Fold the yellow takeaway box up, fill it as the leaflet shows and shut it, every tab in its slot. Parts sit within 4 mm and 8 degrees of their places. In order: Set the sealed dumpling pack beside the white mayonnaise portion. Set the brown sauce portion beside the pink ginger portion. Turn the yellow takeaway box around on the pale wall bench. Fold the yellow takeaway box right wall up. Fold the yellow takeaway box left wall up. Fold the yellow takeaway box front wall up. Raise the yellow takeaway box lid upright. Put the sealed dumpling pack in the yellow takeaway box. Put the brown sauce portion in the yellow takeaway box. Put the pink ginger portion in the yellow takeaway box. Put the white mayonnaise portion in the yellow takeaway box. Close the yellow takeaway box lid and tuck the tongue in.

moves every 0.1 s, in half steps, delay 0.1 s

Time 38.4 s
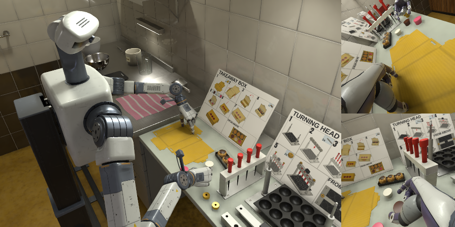C534 R520728472498562579600500502034t514513625i515580625m507544574r490540566l479539560e462691359 L509739562501600500437500578048t512496625i515408626m506456569r490459562l478460556e418679581

L457512496499468502500t503498500i500504500m500500497r500500497
L458512494499468502500t503502500i501500500m500500498r499499498l500499499
L459512493499468502500t503505500i500498500m500499500r499499500
L459512493499466502500t503503500i501503499m500500502r500500501l501500501
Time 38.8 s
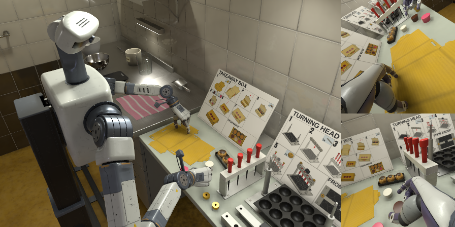C534 R520728472498562579600500502034t514513625i515580625m507544574r490540566l479539560e462691359 L501739561501600500420500560044t513492625i515410626m506456566r490458558l478459553e403680584

L460512491499466502500t502504500r500501503l501501502
L458512490499466502500i500502499m500501503r500501503l501501503
L462510487499468502500t503503500m500500503r500500503
L462510486499468502500i500499500m500500503r500500502l500500502
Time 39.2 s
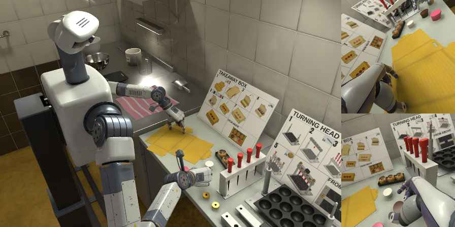C534 R520728472498562579600500502034t514513625i515580625m507544574r490540566l479539560e462691359 L494739560500600500409500542045t511494625i515412625m506456569r490459562l479460556e393680585

L465510485500468500500r500500502
L463510484500466500500t503503500m500500502l500500502
L466510483499466502500
L467510481499466502500r500500501
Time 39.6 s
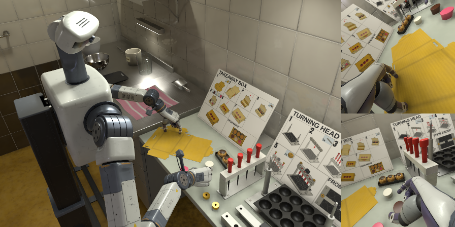C534 R520728472498562579600500502034t514513625i515580625m507544574r490540566l479539560e462691359 L488739557500600500402500521045t512494625i515412625m506456572r490459564l479460558e386682584

L470510480499468502500
L471510478500468500500e471518483
L471510477500466500500l500501500
L471510477499466502500m500500501
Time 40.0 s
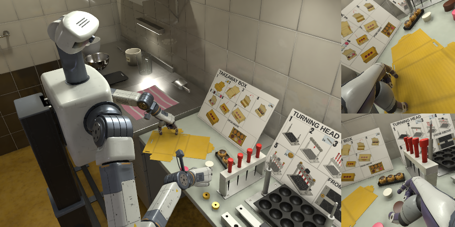C534 R520728473498562579600500502034t514513625i515580625m507544574r490540566l479539560e462691359 L483739553501600501400501500045t511494625i515412625m506456572r490459564l479460558e380685581

L475510478497468501500
L480510481498470499500
L484510483500472500500
L485510481499474502500
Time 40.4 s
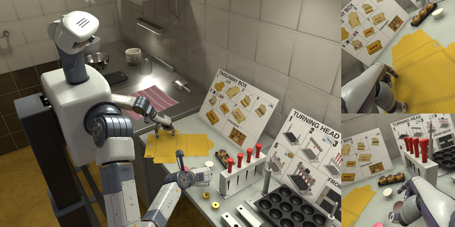C534 R520728473498562579600500502034t514513625i515580625m507544574r490540566l479539560e462691359 L479739550501600500402501481045t511495625i515412625m506456573r490459564l478461558e378690576

L488510480499476502500
L487510482500474500500
L487510482500474500500
L487510482500476500500
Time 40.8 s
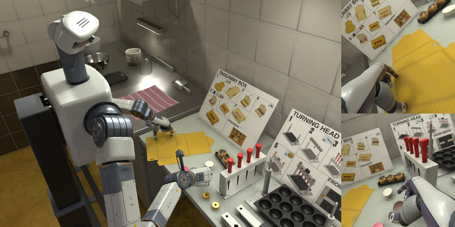C534 R520728473498562579600500502034t514513625i515580625m507544574r490540566l479539560e462691359 L478739547500600500406501465045t511494625i515412625m506456573r490459564l478461558e377695571

L489510486
L495508493500500500500
L496500498497508501500
L498486499
